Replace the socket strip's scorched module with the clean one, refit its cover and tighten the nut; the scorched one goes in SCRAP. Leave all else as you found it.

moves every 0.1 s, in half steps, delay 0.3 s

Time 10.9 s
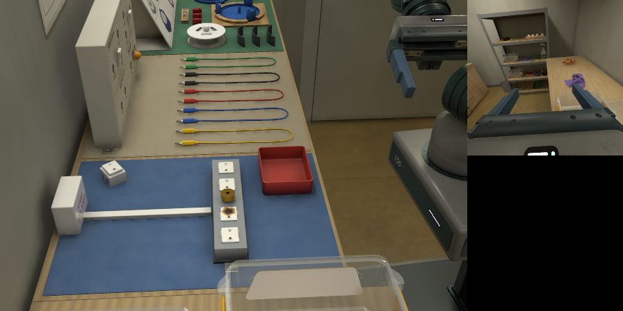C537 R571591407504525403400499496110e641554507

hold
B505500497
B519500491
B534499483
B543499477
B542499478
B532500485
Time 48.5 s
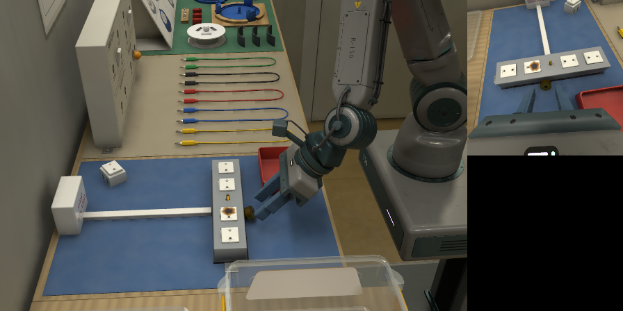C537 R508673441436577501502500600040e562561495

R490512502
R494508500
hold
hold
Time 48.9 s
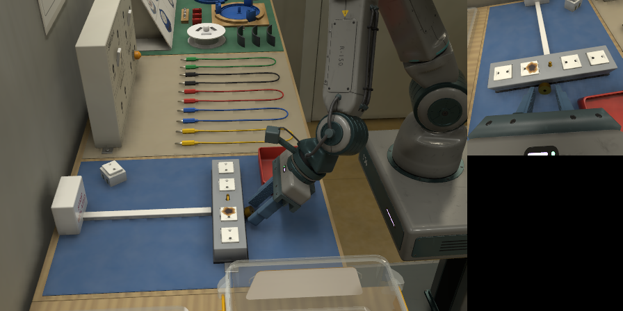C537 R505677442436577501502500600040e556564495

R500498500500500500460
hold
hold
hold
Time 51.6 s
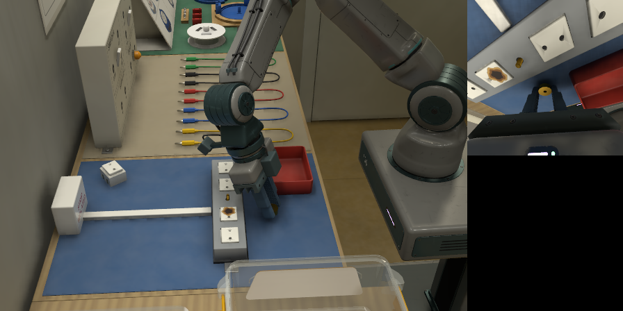C537 R515678444534593487537500593025e533587522

hold
hold
hold
R500494500
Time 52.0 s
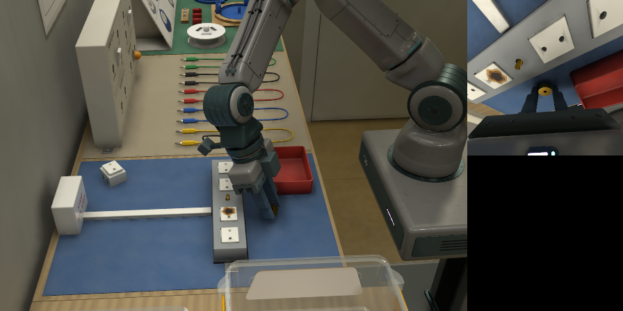C537 R515678444534593486537500593042e533588522

R498482500e504496504
R498468502502508502500e516484504
R498458502506522504500e532464499
R494454500512536508534e546448487
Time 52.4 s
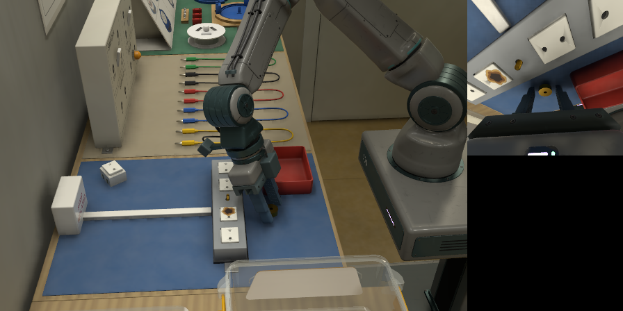C537 R515678443534593487537500593042e533588522

R488454500516550510500
R476462501516558510500
R464474503516560512500
R454484503518558512500
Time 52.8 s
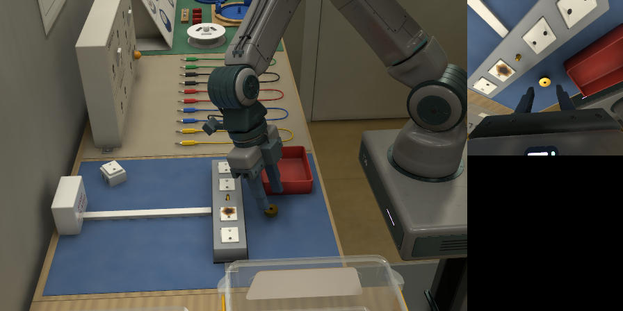C537 R514669444527595486554497584060e539581522

R452494503518558512500
R452500503518560512500
R450502505518560512500
R454504505516552510500
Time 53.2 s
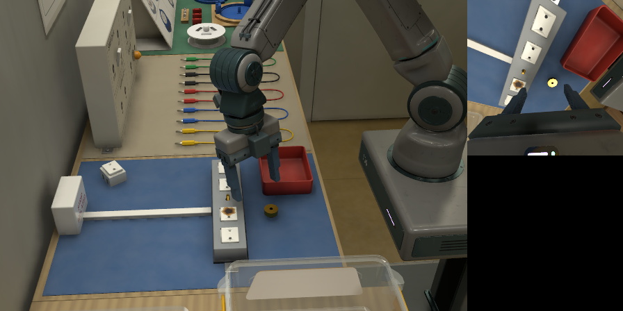C537 R507664444513599489585495552076e548571514

R464508505512542508500
R476510503508528506500
R490506502
R498504502
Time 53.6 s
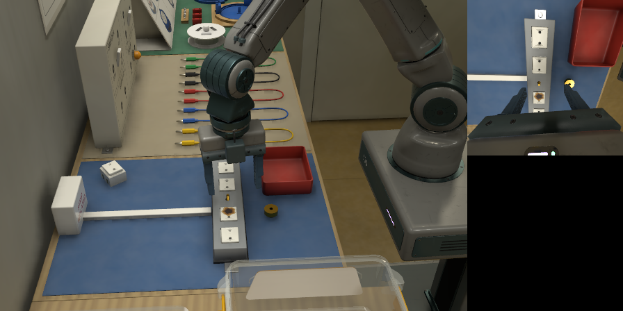C537 R497665445502600497599498514076e550569505

hold
hold
hold
R500508500502498500500
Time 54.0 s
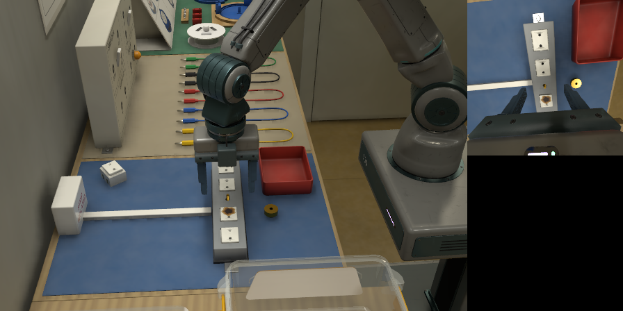C537 R494666445500600500600500505076e549569502

R500518500502496500500
R500534500
R500542502500502500500
R500538502
R500524500
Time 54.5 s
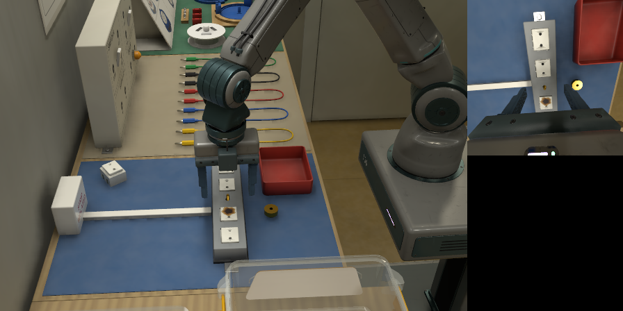C537 R494668445500600500600500507076e548570502

R500512500
hold
hold
R500500502500500500460
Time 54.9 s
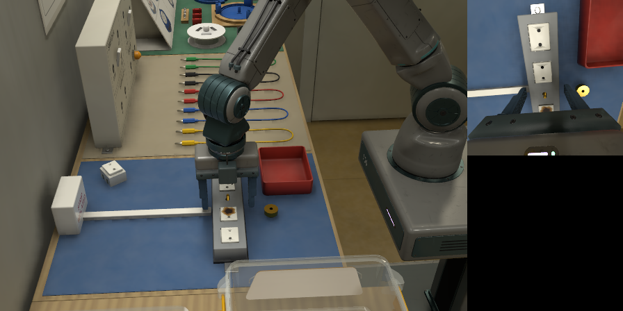C537 R494675446500600500600500506076e545572501

R500500502500500500460
R500500500500500500460
R500500500500500500490
R500500500500500500490
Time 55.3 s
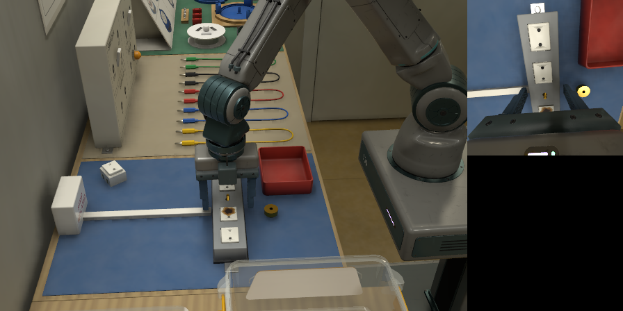C537 R494676446500600500600500506056e544572501

R500500500500500500490
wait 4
R500490500e502500508
R500482500
R500472502
R500462500500502500500
R496444498500510500500
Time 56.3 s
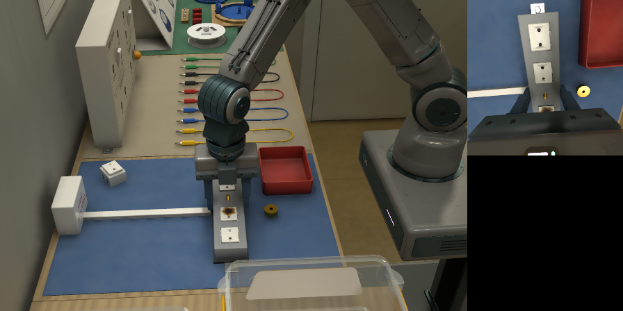C537 R494675445500600500600500506056e544572501

R488434494500520500500
R470444481500542500500
R449464469500562500500
R427484456500580500500
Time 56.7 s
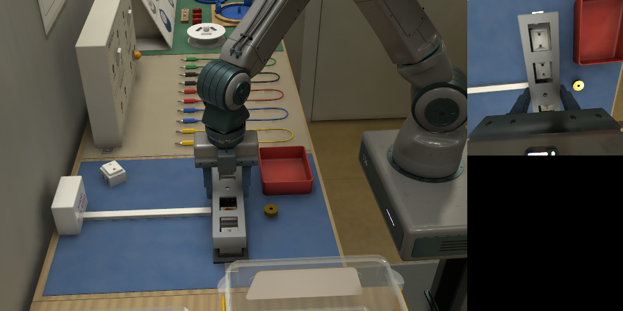C537 R494665445500600500600500501056e549569502

R413496448502592500500
R407502444502598502500
R405504442502600502500e440566431
R407502444502598502500
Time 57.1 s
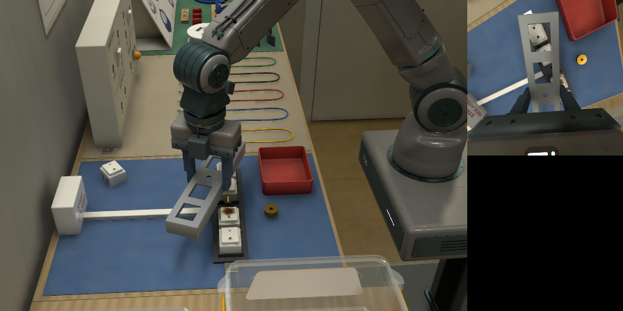C537 R484658439500600500592499461056e545572495

R411508446502594502500
R429522454500572504500
R447540467500548504500
R468560485500524502500
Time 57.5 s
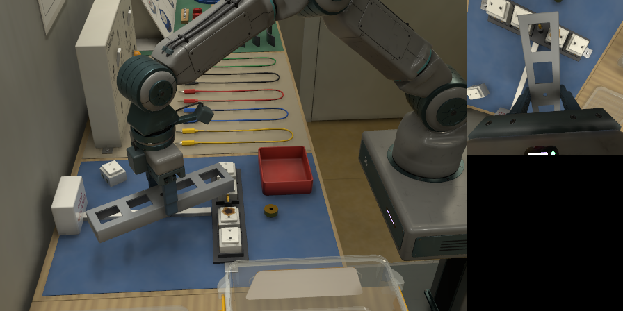C537 R462658426501600500536500407056e529590475

R486576494
R498566500
R500548500
R500530500
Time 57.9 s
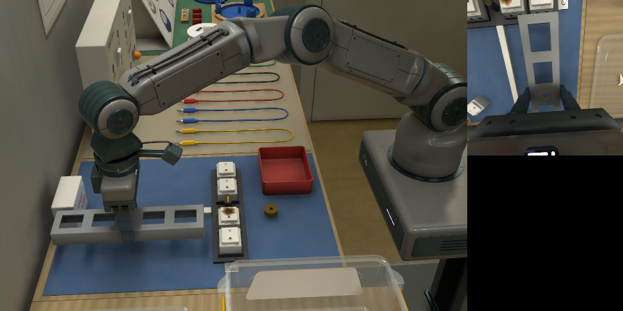C537 R452666420500600500506500400056e525601469

R500518500
hold
hold
R500512502502500500516
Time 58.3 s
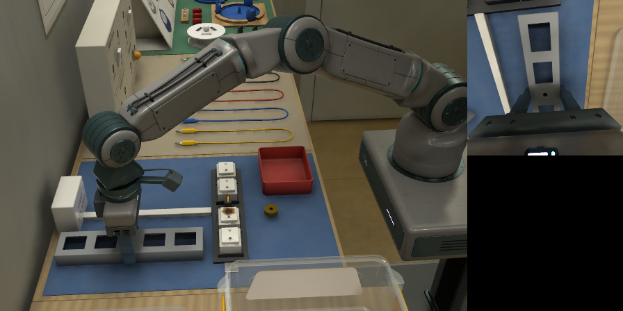C537 R452676420500600500506500400056e523604469

hold
hold
hold
R500492500
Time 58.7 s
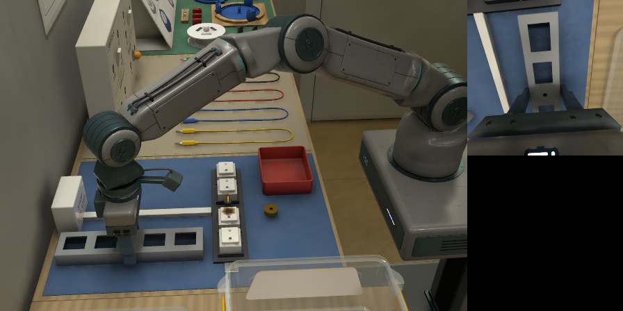C537 R452678420500600500506500400072e523604469

R500480500
R504462500500492500500
R508444502500478500500
R524444509500458500480
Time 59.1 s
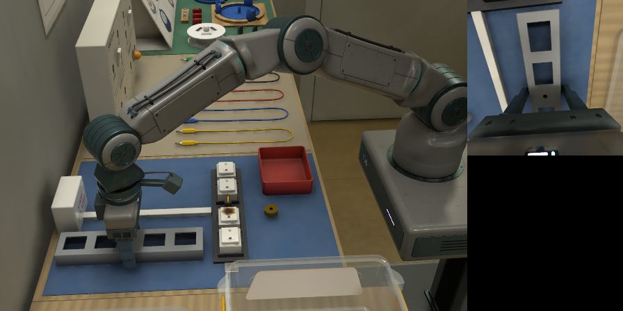C537 R452677420500600500506500400072e523604469

R548460519498440500500e525438545
R573478528498422498500e533426563
R591490534500406498500e542424569
R601496534500398498500e548428569
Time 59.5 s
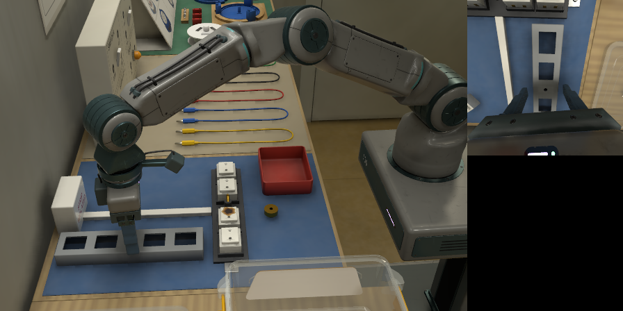C537 R456667421500600500527500404057e527595473

R605498536498396498500e551436567
R601498534498400498500e549446561
R593500532500406498500e545456555
R573512526500426498500
